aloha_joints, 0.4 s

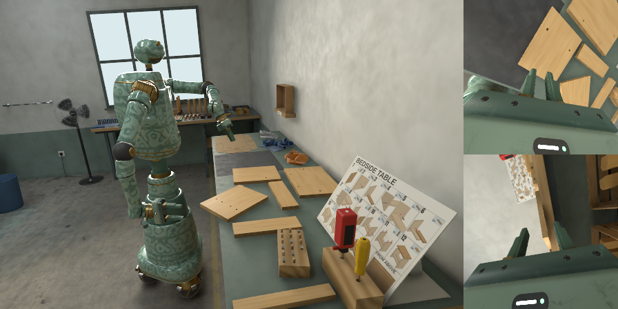R joints -20 46 -58 57 -62 -106 118, 167 -503 829, 97 -26 -1, -1 1 -100, 50. L joints 88 -1 -107 87 83 -79 -40, 460 -93 1035, 39 -13 -91, 28 -93 25, 19. Torso joints 461. Base. Camera 345 -1555 1443, 7 94 -32, 99 -9 -7
[1.534, -0.014, -1.860, 1.522, 1.454, -1.382, -0.699, 0.18, -0.352, 0.806, -1.019, 0.990, -1.088, -1.854, 2.053, 0.45, 0.461, 0.000, 0.000, 0.000]

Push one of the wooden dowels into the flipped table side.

[1.396, -0.067, -1.950, 1.374, 1.293, -1.214, -1.236, 0.18, -0.352, 0.806, -1.019, 0.990, -1.088, -1.855, 2.053, 0.45, 0.461, 0.000, 0.000, 0.000]
